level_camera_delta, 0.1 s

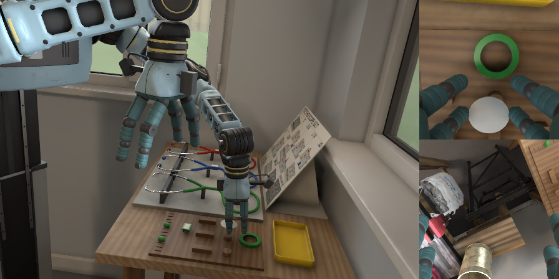R -59 188 520, 0 100 0, 55 0 84, 112, tips 19 -66 131, 19 66 131, -19 66 131, -19 -66 131. L 115 478 789, 12 99 -1, -9 0 -100, 40, tips 19 28 131, 19 -28 131, -19 -28 131, -19 28 131. Base. Camera 522, 3 31 95, 100 -9 0

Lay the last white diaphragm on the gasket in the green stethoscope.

R500500501500500500500 L505465539500500492501t500500500i500500500m500503500r500497500 B500500500
